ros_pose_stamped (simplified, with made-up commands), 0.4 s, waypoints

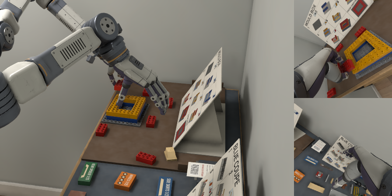R 620 -65 1224, 0 0 -100, 100 0 0, 96, tips 15 -12 123, 21 106 124, 4 106 125, -13 107 122, -28 104 102. L 415 569 973, 1 21 -98, -100 3 0, 16, tips 16 -24 124, 15 -66 125, 7 -45 63, -10 -43 56, -22 -42 51. Base. Camera 788 -1029 1742, -14 88 -45, 99 17 2
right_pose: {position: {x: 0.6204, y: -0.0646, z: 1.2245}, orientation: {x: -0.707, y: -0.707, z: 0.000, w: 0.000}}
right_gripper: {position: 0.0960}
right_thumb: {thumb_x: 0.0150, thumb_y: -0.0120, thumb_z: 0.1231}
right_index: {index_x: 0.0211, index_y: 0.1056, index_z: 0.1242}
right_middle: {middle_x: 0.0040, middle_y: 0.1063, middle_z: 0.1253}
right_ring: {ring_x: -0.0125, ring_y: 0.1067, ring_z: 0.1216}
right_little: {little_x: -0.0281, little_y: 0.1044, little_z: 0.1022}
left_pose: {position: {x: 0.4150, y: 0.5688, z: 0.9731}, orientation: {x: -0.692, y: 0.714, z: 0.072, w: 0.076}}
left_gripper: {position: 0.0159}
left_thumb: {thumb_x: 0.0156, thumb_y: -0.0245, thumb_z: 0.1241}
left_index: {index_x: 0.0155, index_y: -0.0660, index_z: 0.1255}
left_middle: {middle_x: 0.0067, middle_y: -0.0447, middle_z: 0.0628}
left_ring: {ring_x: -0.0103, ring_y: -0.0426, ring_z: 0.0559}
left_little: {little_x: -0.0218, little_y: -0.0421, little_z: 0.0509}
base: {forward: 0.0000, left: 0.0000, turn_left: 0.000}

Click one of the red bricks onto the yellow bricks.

right_pose: {position: {x: 0.6213, y: -0.0653, z: 1.2234}, orientation: {x: -0.707, y: -0.707, z: 0.000, w: 0.000}}
left_pose: {position: {x: 0.4124, y: 0.5489, z: 0.9619}, orientation: {x: -0.689, y: 0.717, z: 0.072, w: 0.075}}
left_gripper: {position: 0.0010}
left_thumb: {thumb_x: 0.0168, thumb_y: -0.0372, thumb_z: 0.1211}
left_index: {index_x: 0.0171, index_y: -0.0538, index_z: 0.1222}
left_middle: {middle_x: 0.0067, middle_y: -0.0445, middle_z: 0.0634}
left_ring: {ring_x: -0.0104, ring_y: -0.0422, ring_z: 0.0561}
left_little: {little_x: -0.0211, little_y: -0.0412, little_z: 0.0516}
base: {forward: 0.0000, left: 0.0001, turn_left: 0.000}
